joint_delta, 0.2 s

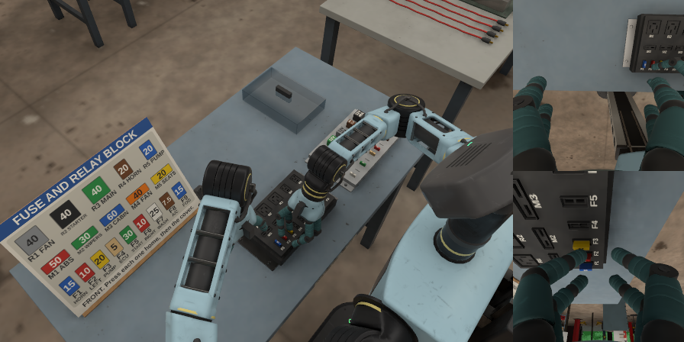R joints 69 32 -75 124 -103 76 88, 348 38 84, 2 45 -89, -100 1 -1, 26, tips 18 -20 130, 19 22 131, -19 21 131, -19 -21 131. L joints 121 57 -92 117 -64 103 -27, 378 203 254, 0 0 -100, 0 -100 0, 112, tips 19 66 131, 19 -66 131, -19 -66 131, -19 66 131. Torso joints 696. Base. Camera 96 441 1026, 39 -42 -82, -75 -66 -2

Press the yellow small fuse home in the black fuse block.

R495500499493506497494502t502497502i500500500m500500500r500500500 L500498500497500501499500 B500500500
